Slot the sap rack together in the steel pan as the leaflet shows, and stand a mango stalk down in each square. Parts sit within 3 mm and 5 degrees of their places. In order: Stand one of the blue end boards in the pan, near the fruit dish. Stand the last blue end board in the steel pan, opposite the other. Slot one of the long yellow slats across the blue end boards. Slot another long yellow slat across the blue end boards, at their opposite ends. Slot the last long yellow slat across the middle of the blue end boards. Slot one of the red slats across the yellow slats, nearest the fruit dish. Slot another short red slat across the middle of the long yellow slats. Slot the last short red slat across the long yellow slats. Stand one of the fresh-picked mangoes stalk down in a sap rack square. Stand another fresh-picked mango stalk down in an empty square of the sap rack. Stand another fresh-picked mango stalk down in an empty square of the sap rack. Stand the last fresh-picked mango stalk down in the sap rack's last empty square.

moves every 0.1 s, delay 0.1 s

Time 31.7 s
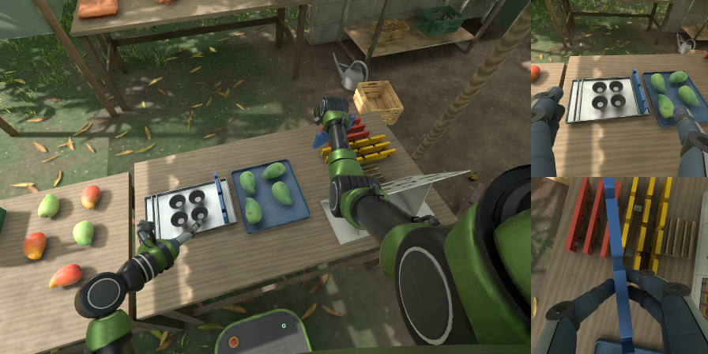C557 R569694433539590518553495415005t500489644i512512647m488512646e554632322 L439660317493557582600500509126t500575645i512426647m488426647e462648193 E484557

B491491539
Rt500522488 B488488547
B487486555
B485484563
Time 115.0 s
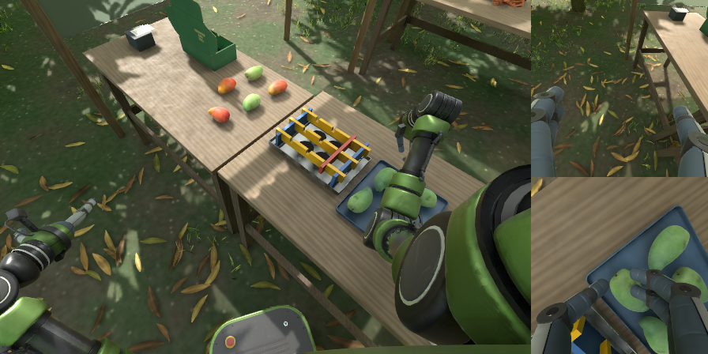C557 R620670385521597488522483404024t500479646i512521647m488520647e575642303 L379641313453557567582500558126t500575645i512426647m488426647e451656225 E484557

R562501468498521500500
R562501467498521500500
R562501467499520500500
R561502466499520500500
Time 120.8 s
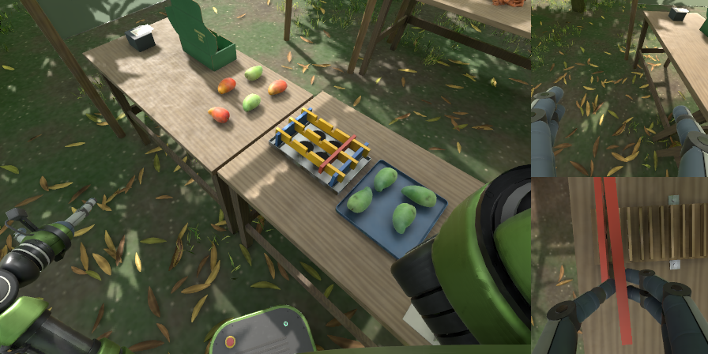C557 R718669327516596478432495427005t500490644i512513647m488513646e618620289 L379641314453557567582500558126t500575645i512426647m488426647e450656226 E484557

R491467526496494504500
R494477517497495503500
R497487508
R498494503
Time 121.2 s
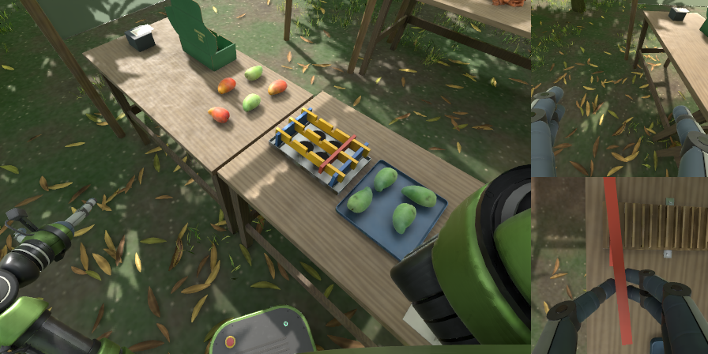C557 R715659336514596475438488423005t500490644i512513647m488513646e620614296 L379641313453557567582500558126t500575645i512426647m488426647e450656226 E484557

hold
hold
hold
B497498505
B488493518
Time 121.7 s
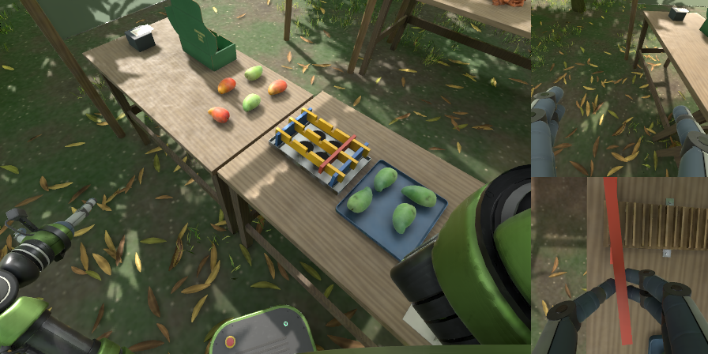C557 R715659337513596474438488422005t500490644i512513647m488513646e621613296 L379641313453557567582500558126t500575645i512426647m488426647e450656226 E484557

Rt500521489i500479490 B476486537
B466479553
B461475561
B461475560
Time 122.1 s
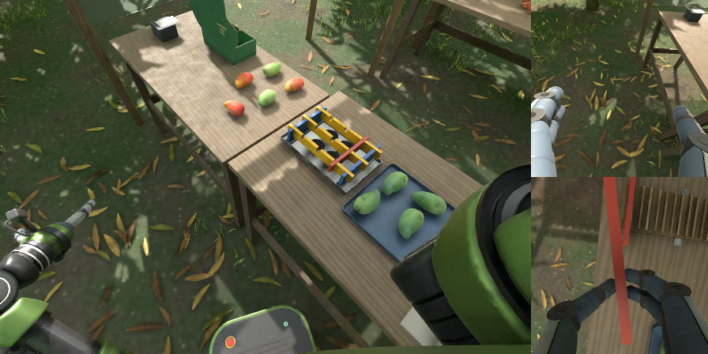C557 R716658336514596474438488422005t500490645i512512647m488513646e622612294 L380641313453558567582500558126t500575645i512426647m488426647e450656227 E484557

B466479552
B477486537
B490494518
hold
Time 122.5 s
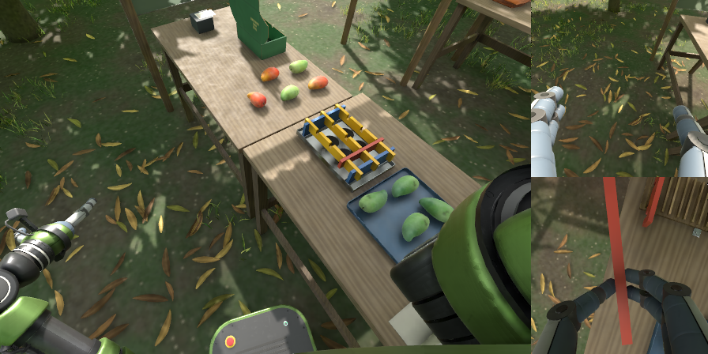C556 R714659338513596475438488422005t500490645i512512647m488513646e619613298 L378640314452557567582500558126t500575645i512426647m488426647e448657228 E484557

hold
hold
hold
hold
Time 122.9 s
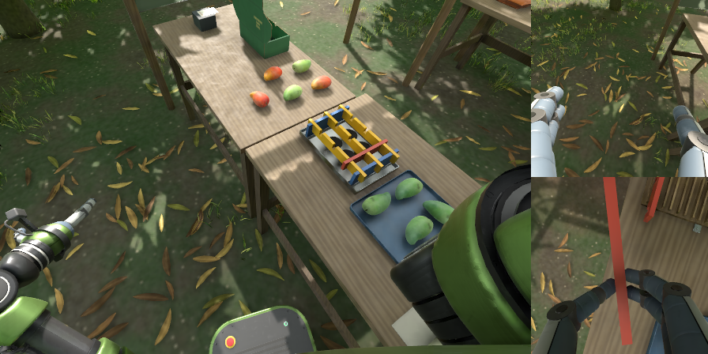C557 R715658336514596474438488422005t500490645i512512647m488513646e622613295 L379641313453558567582500558126t500575645i512426647m488426647e451656225 E484557

hold
hold
hold
hold
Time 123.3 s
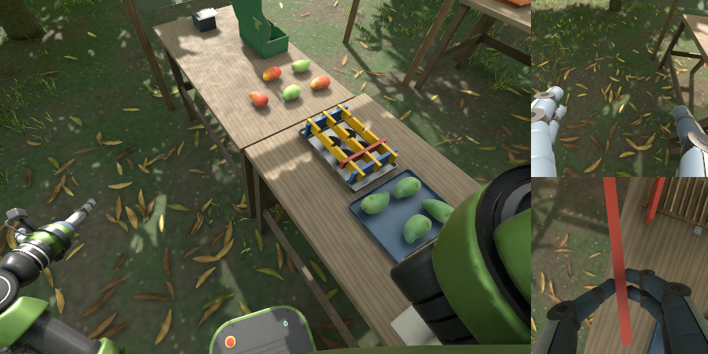C556 R715659337513596475438488422005t500490645i512512647m488513646e620613297 L379641314453557567582500558126t500575645i512426647m488426647e450656226 E484557

hold
hold
hold
R493499501500498500500
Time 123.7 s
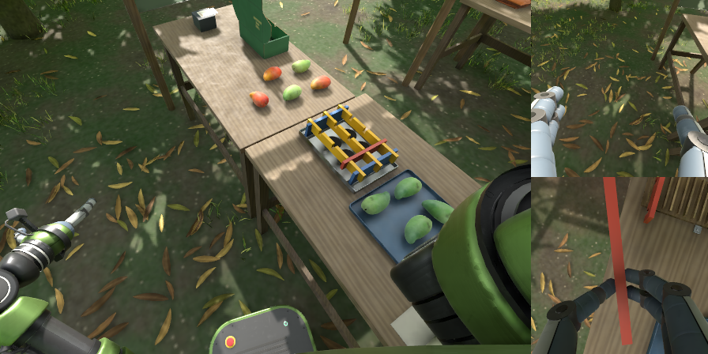C557 R715659337513596474438488422005t500490645i512512647m488513646e621613296 L379641313453557567582500558126t500575645i512426647m488426647e450656226 E484557

R485500506500496500500
R470502514501492500500
R457502520501488499500
R445504525501484500500
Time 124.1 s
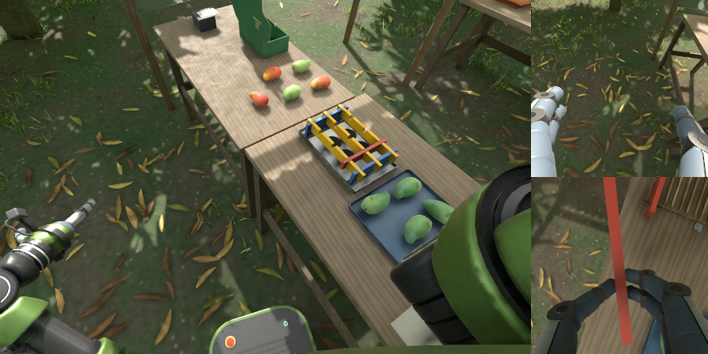C557 R709659340515596476443488419005t500490645i512512647m488513646e618616297 L379641314453557567582500558126t500575645i512426647m488426647e450656226 E484557

R439503528501482500500
R436503529501481500500
R435503530501480500500
R435502530501480500500m500480490
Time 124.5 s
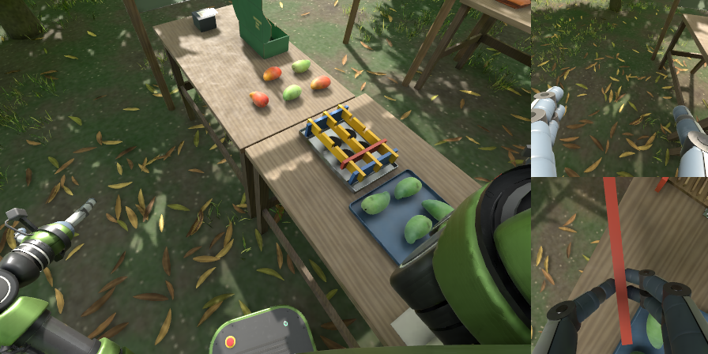C557 R693661348519596480458490410005t500490645i512512647m488512646e606629297 L379641313453557567582500558126t500575645i512426647m488426647e450656226 E484557

R435502530501481500500
R434501530501481500500
R434502530501482500500
R435501530501482500500
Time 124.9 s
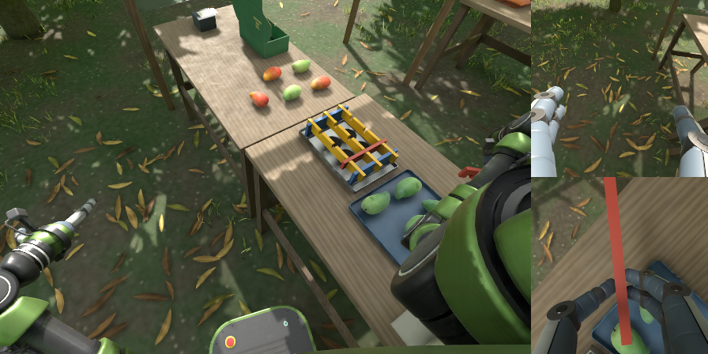C557 R669662360524596486482491402005t500490645i512512647m488512646e594637296 L379641313453557567582500558126t500575645i512426647m488426647e450656226 E484557

R435501530501482501500
R435500530501482500500
R435500530501483500500
R435500530501484500500
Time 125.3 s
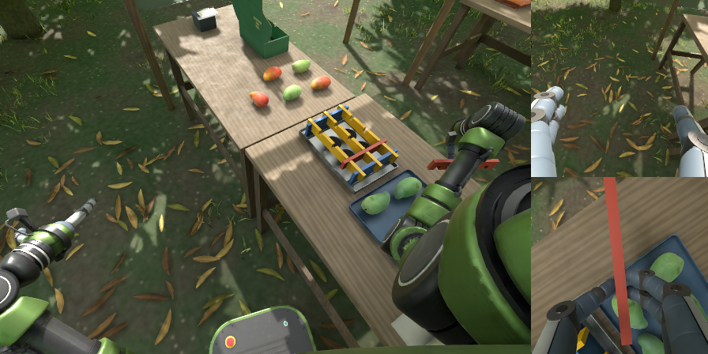C557 R647662371527596493503492400005t500490645i512512647m488512646e584642297 L379641313453557567582500558126t500575645i512426647m488426647e451656226 E484557

R435500530501484500500
R435500530501484500500
R435500530501485500500
R435500530501486501500
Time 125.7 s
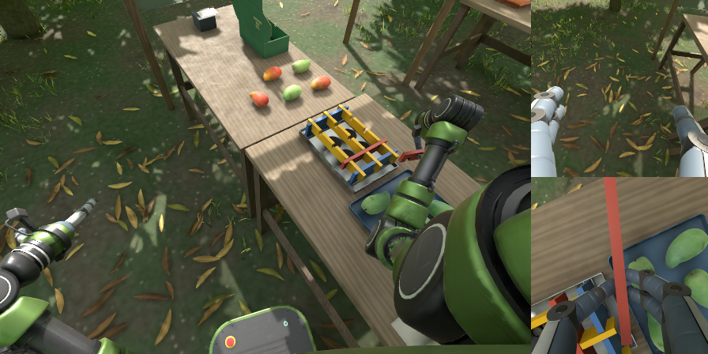C557 R626663382528596499521493402005t500490645i512512647m488512646e575645298 L379641313453557567582500558126t500575645i512426647m488426647e451656225 E484557

R435500530501487501500
R435500530501487501500
R436501530501488500500
R436501530501488500500
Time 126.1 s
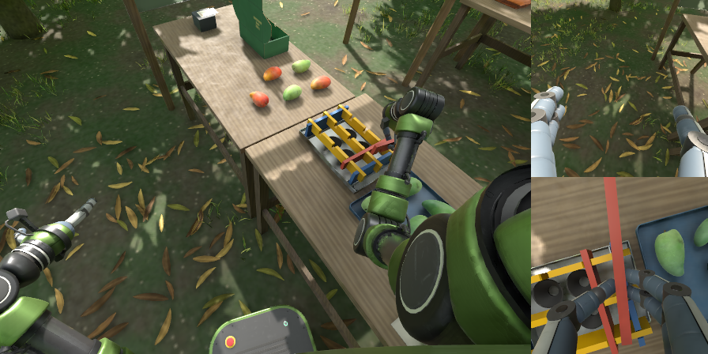C557 R607663391527596503534493406005t500490645i512512647m488512646e568645301 L379641313453557567582500558126t500575645i512426647m488426647e451656225 E484557

R436502529501489500500
R439502528501491500500
R444504525500493500500
R457505520500495500500
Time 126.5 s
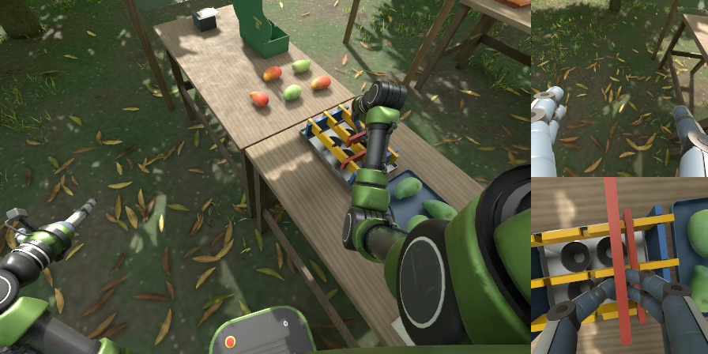C557 R587664402527596507546493411005t500490645i512512647m488512646e562644305 L379641313453557567582500558126t500575645i512426647m488426647e451656225 E484557

R471506513
R486504506
Rt500520490i500478489
R499500499
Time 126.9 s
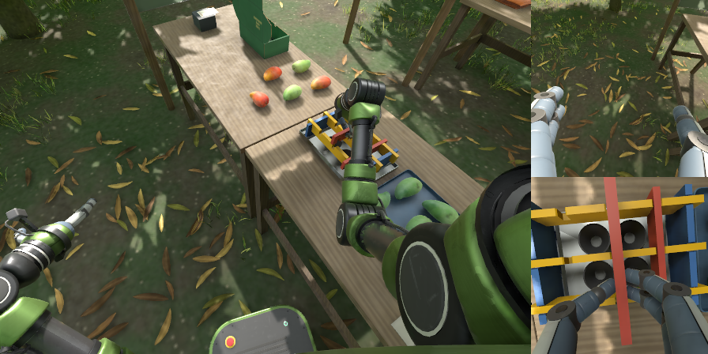C557 R575666408527596508550493413005t500490645i512512647m488512646e558642308 L379641313453557567582500558126t500575645i512426647m488426647e451656225 E484557

R500499499501500500500
R500499499
hold
R500502499
R500506500
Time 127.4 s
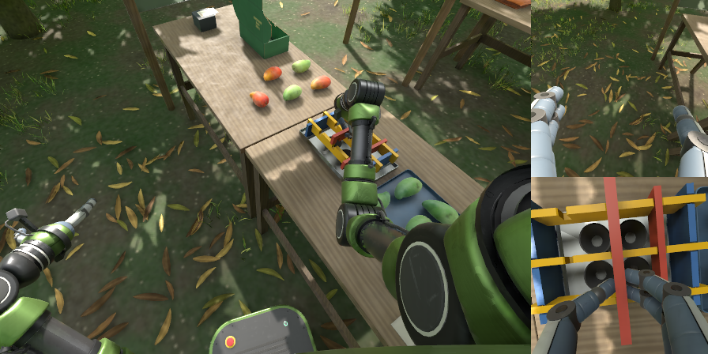C557 R574667408527596508550494413005t500489645i512512646m488512646e558643308 L379641313453557567582500558126t500575645i512426647m488426647e451656225 E484557

R500512500
R500516500
R500518499500499500500
R500518499
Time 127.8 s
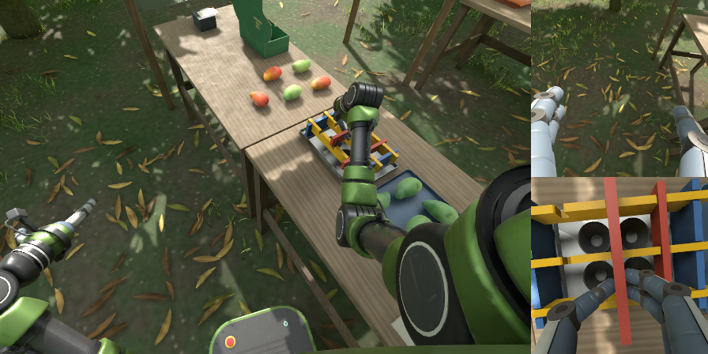C557 R574670408527596508550494413005t500489645i512512646m488512646e558643307 L379641313453557567582500558126t500575645i512426647m488426647e451656225 E484557

R500518499
R500518499
R500516499
R500514499
